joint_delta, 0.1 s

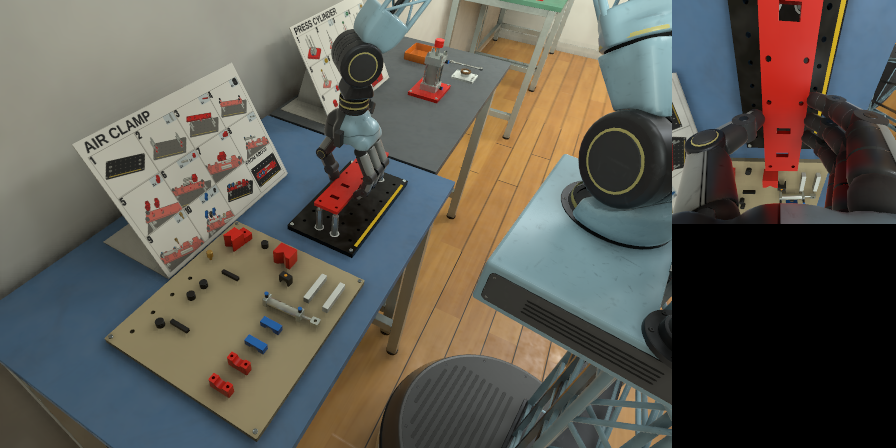R joints 36 39 46 129 -54 35 -136, 548 21 949, -1 -2 -100, -99 -14 2, 52, tips 0 -38 175, 30 37 178, 0 37 178, -30 38 178. Torso joints 584. Camera 109 683 1547, 42 -60 -68, -79 -61 5

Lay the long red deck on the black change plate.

R494503492501493495507485t500523494i500487497m500487498r500487498
